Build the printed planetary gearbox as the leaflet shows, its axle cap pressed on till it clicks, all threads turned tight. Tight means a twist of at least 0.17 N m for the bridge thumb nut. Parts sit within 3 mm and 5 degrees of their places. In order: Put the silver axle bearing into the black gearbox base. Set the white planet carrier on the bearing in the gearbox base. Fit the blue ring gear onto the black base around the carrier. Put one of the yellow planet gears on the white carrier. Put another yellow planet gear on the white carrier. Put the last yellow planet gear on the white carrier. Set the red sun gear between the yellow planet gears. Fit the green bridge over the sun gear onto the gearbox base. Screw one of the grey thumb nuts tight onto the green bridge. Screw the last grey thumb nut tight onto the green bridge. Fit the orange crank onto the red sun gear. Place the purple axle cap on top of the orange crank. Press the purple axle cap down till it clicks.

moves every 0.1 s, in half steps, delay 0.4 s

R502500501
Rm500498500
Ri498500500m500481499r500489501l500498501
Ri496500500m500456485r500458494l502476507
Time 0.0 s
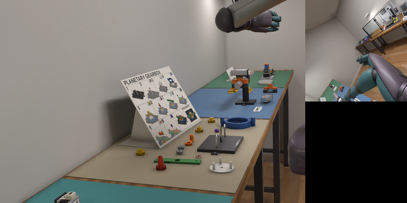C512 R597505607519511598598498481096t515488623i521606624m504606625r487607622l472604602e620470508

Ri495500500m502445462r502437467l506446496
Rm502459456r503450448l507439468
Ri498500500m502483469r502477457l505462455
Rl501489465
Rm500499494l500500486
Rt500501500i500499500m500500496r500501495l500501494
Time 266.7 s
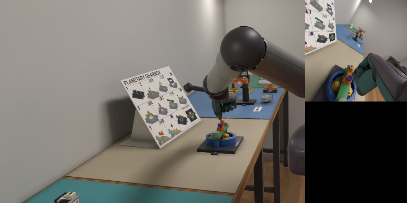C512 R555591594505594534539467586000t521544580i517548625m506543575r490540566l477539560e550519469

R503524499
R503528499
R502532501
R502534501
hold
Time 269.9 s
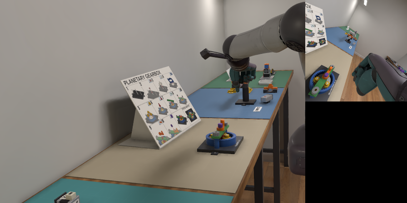C512 R569562575504594534539467586000t521544582i517549625m506543576r490540566l477539560e578509448

Rt498473501i503517496r499551516l494562515
Rt499490498m500519501r500525500l498536497
Rr500513498l501512495
Rl501504498
hold
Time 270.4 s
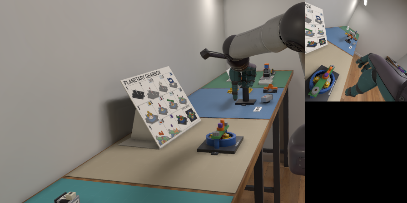C512 R569562575504594534539467586096t515491624i521604625m504600626r488594624l472590608e578509448

hold
Rl500501499
Rl500501499
Rl500501500
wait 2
Rl500501499
hold
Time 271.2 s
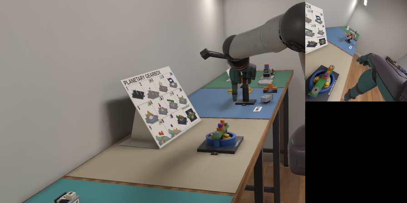C512 R569562575504594534539467586096t515488623i521606624m504606626r488606622l472603603e578509448

hold
hold
hold
hold
hold
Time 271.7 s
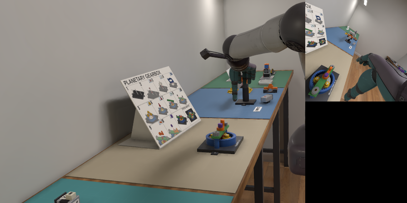C512 R569562575504594534539467586096t515488623i521606624m504606626r488606622l473601604e578509448

hold
hold
hold
hold
hold
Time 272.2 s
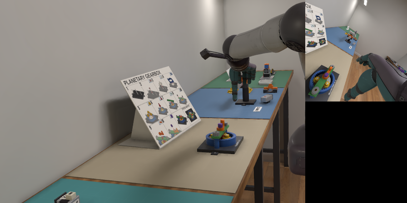C512 R569562575504594534539467586096t515488623i521606624m504606626r488606622l473601604e578509448

done
